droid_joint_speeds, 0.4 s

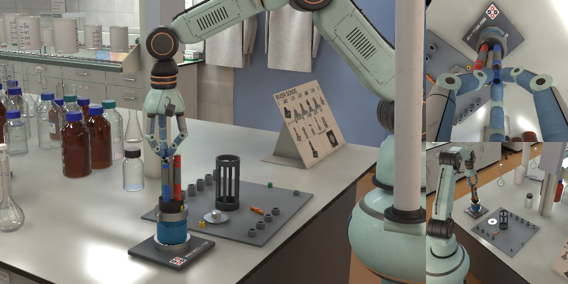R joints -35 31 81 -3 64 21, 464 321 1075, 0 -1 -100, 96 28 0, 10, tips 0 -13 146, 11 6 146, -12 7 146. Torso joints 313. Base. Camera -303 1311 1446, 52 -81 -27, -84 -54 1

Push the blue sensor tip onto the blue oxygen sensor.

[0.01, 0.04, -0.01, 0.04, 0.00, -0.03, 1.00, 0.000, 0.000, 0.000, 0.000, 0.000, 0.000, 0.000, 0.000, 0.000, 0.000, 0.000, 0.000, 0.000]
